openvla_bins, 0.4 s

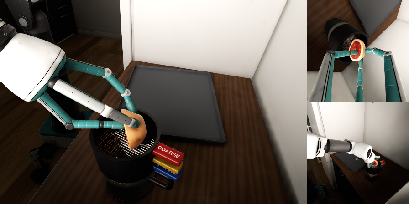R -51 39 344, 64 50 58, 74 -60 -30, 23, tips 0 -5 194, 16 19 198, -13 20 199. Base. Camera 440, 5 -77 -63

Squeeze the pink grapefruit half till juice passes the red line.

124 135 133 128 128 128 87 128 128 128 128 128 128 128 128 128 128 128 128
